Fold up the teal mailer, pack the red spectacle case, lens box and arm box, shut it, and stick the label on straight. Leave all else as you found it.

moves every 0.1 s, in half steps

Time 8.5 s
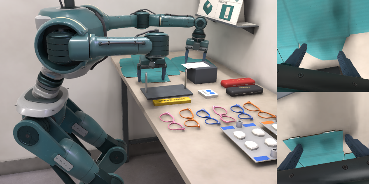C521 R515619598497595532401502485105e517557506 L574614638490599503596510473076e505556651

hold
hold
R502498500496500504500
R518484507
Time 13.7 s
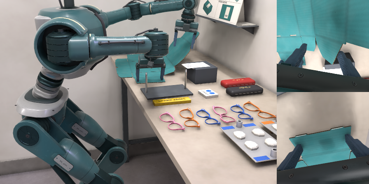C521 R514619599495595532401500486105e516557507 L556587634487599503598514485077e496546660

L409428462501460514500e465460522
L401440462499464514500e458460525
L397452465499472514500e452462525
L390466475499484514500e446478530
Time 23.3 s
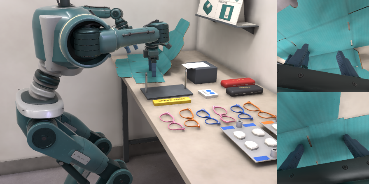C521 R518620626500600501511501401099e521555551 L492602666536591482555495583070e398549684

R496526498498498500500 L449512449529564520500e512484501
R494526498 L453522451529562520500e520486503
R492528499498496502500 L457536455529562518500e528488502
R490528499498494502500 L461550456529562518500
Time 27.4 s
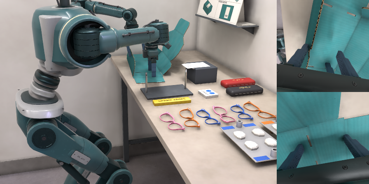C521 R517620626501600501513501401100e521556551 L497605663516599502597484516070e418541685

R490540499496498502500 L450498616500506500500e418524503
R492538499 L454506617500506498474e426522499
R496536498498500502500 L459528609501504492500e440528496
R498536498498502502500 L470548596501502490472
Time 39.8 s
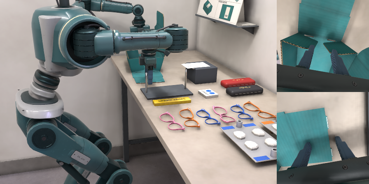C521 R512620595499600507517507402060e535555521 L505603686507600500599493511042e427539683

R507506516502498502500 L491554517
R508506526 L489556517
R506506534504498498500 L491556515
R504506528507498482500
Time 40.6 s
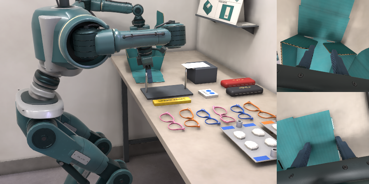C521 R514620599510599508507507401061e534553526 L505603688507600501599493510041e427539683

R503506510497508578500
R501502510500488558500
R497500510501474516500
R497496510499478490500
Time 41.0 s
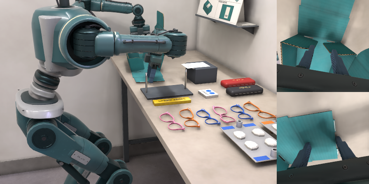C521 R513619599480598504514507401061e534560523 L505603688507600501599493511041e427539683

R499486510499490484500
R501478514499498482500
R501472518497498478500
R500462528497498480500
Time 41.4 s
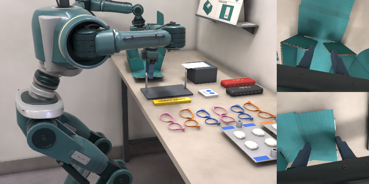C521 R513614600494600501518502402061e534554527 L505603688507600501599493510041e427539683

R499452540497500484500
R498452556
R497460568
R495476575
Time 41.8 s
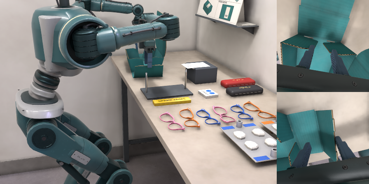C521 R512605609500600500517500402060e529548537 L505603688507600501599493510041e427539683

R495488575
R495496552
R499500518500500500460
R508496467500504500500
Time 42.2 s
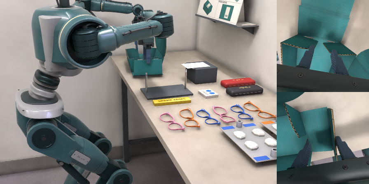C521 R511602618499600500517500402060e525547545 L505603688507600501599493510041e427539683

R515490425500510500500
R518496403500510500500
R515508399500506500500
R514528405504504500500
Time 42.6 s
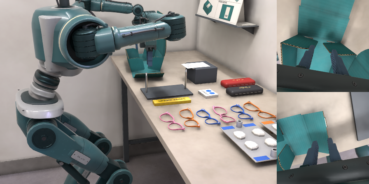C521 R514602596501600502511502401020e533546526 L505603688507600501599493510041e427539683

R510548415508502497500
R504574438515500489500
R498590466519498483500
R495564486513498489500e502526474
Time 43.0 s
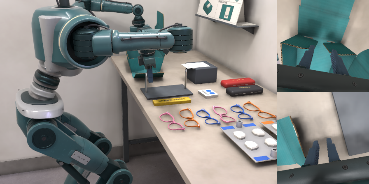C521 R514617583510599514512513402020e537553508 L505603688507600501599493510041e427539683

R498524500e500504494
hold
hold
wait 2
R504504504
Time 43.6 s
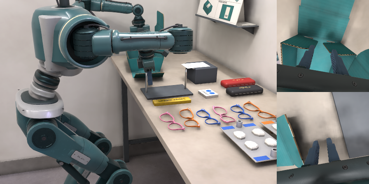C521 R513618583510598515512514402020e537553507 L505603688507600501599493510041e427539683

R507506508
hold
hold
hold
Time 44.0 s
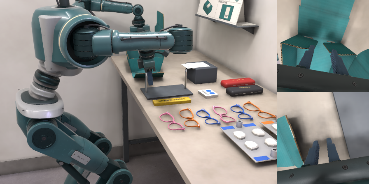C521 R514618584510598515512514402020e537553507 L505603688507600501599493510041e427539683

R497502538506498500500
R491500573510498501503
R492500585508498501500
R494498585508498501528
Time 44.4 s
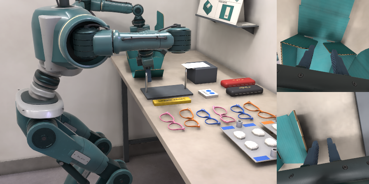C521 R512617595510597521513520403023e536555515 L505603688507600501599493511041e427539683

R492480567508500501500
R493454547508500501525 L490556507499498508482
R495438540 L492554505
R491436545502498500515
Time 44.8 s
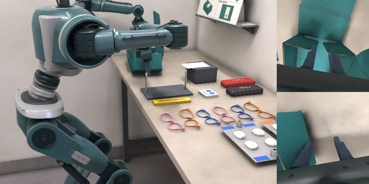C521 R511608606509596526513525404056e535551523 L504605688506600500599494511020e427540683

R489450547 L498538502
R489464551 L498536502500500506495
R494474555 L498536500499500510500
R494482559 L498532500499500510500
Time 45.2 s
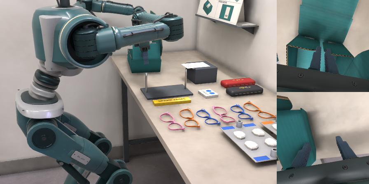C521 R508599616509596526514525404063e531547532 L504606688503600500599497511011e429540683

R494494561 L498532500
R496506562500500500497
R497522568
R497534574
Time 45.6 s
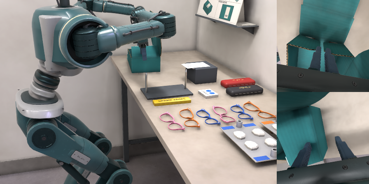C521 R507599629509596526514525404060e525547544 L504606688502600500599498511011e430540683

R500536556492502499500
R502532532482502497500
R507534516479504491500
R512540505479504485493
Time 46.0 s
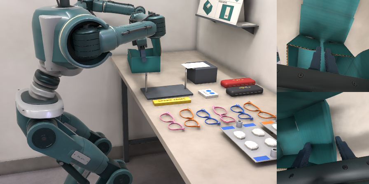C521 R506605638512598516513514402060e517549556 L504606688502600500599498511011e430539683

R516540499479504483500
R516536497481504481489
R516534495489502481500
R516532493497502482490
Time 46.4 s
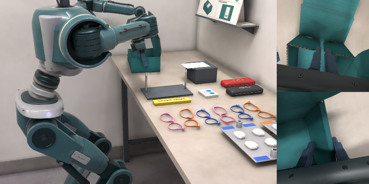C521 R509613637526597503512500401044e510551562 L504606688502600500599498511011e430540683

R514526493501500486500
R512520493501500490490
R509518491500500494488
R507520489498500498490
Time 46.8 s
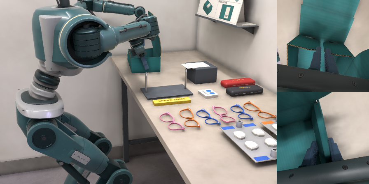C521 R511616635533594505512501401028e511551561 L504606688502600500599498511011e430540683

R507522485496502498490
R507524484494502498490
R507524485490500501490
R507524487490500501490
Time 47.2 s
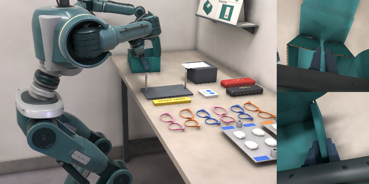C521 R511616634534594507512503401020e513551560 L504606687502600500599498511011e430539683

R507524489492500501490
hold
hold
R506520494492502501494
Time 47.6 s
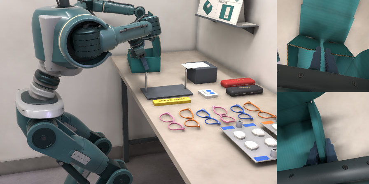C521 R511616634534594506512502401015e513551560 L504606687502600500599498511011e430540683

R506520496
R504520504496500502500
R505520508
R505522508
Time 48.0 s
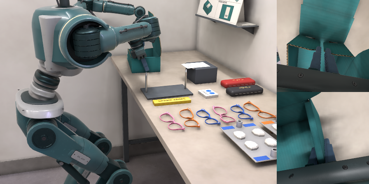C521 R511618633534594504511500401010e512552560 L504606687502600500599498511011e430540683

R503526508
R505530508498500500496
R505534508498500500509 L498524502498500504520
R505534508498500500490 L498486504
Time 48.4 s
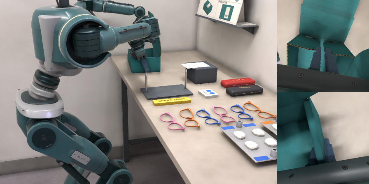C521 R511619633534594504511500401009e512553560 L504605687502600500599498511015e430539683

R505534508500500500495 L497452512500500502518
R507532508500500498497 L499476542501500490500e476494504
R507532508500500498495 L499528568503500480500e460512509
L498580556501500486500
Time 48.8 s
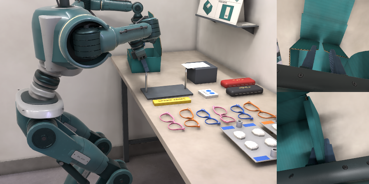C521 R511619633533594504511500401009e512553560 L503602695508600501599492511033e425539683

L499600522500500494504
L505568486
L506524466500500500514
L506504476
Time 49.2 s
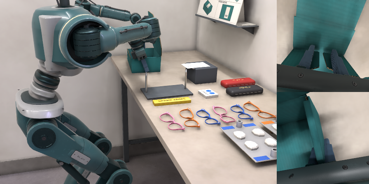C521 R511619633533594504511500401009e512553560 L503615693511599501599489511045e425544684

hold
L502506502
hold
R502504504500500500500
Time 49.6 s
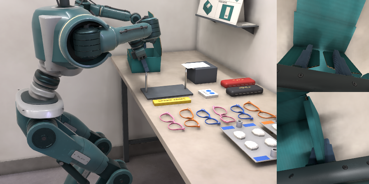C521 R511619633533594504511500401009e512553560 L503615692511599502599489511051e425544684

hold
hold
L500498500
hold
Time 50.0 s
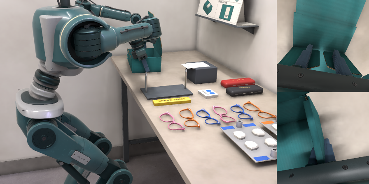C521 R512619633533594504512500401009e513552560 L503615693510599501599489511051e425544684

hold
R498514504 L501502486
R496526506500502498500 L504502464500500500516
R496530506500502496500 L505502458
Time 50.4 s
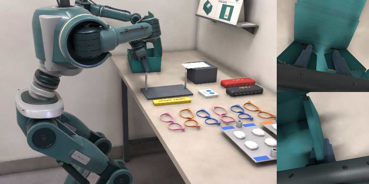C521 R512619633533594504512500401009e513553560 L504615687511599502599489511056e425544684

L506504464500500500531
L506504470
L504504476498500500529
L503504482
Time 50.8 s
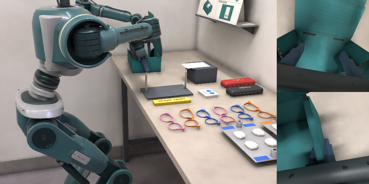C521 R512619633533594504512500401009e513553560 L504615681511599501599489511092e426543684

L503504488500500502519
L503504492
hold
L498504498498500500500
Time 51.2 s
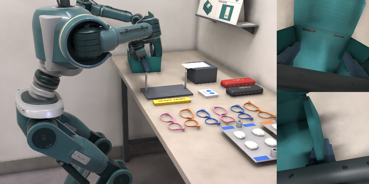C521 R512619633533594504512500401009e513553560 L505615679510599502599490511105e427543684

L498500498498500500490
L496460504500500500490e490482499
L497408512500498500490e486466497
R496518506 L506406506496478502500e500466494
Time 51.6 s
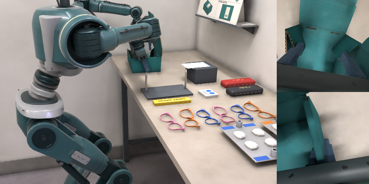C521 R512619633533594504512500401009e513553560 L505602680511599502599489513091e425540684

R494504504 L518440493494452506500e523472490
R503498478 L520478495492436507500e531482490
R518498439 L514498505492432507500
R530498410 L511512515492432507500
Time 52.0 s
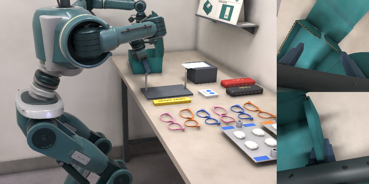C521 R514619625534594504511501401009e518551555 L508597680505600500582496558091e430536682

R534500404 L509524521492434507469
R532500404 L504534530492432507500
R530502406 L502540536492432507500e518508497
R522508434 L503548540492434507500
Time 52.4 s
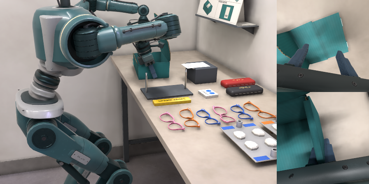C521 R521619604534594504511501401009e529547537 L509605687501600496542503591064e434538681

R510516473 L503552540492434507500
R504518496 L501564538492438505500
R502518498 L502574536494444504500
L502564524496464504500
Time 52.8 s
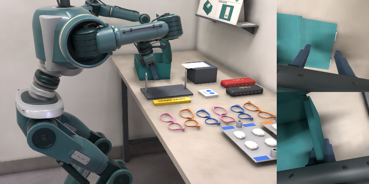C521 R521619603532594504511501401009e531547534 L509619695500600491499509600060e439544681

L501546510498486502500
L502526502
hold
hold
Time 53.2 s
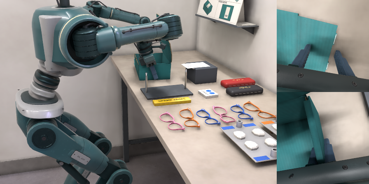C521 R521619603532594504510501401009e531547534 L509621695500600492495508600059e440546681

L502512496498504500500e502494498
L505504492e506492498
L507504482
L506504474496504496500
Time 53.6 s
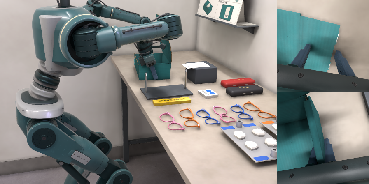C521 R521619603532594504510501401009e531547534 L510621694500600493496507600061e440545680

L505502480497504478500
L503502490499500462500
L507502491498486474500
L509504491496476500500
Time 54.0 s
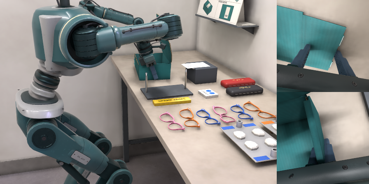C521 R521619603533594504510500401009e531547534 L511621692518598495490507599061e430545684

L508506493492482529500
L504506494489494547500
L502506494487500553500
L499502492489506545500
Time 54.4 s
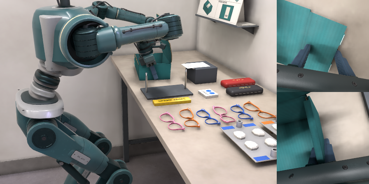C521 R521619603533594504510500401009e531547534 L512621693485598490481507598061e448546677

L497502492493520520500e548506475
L495500492498528498500
L495492492503520488500
L497482492505510486500
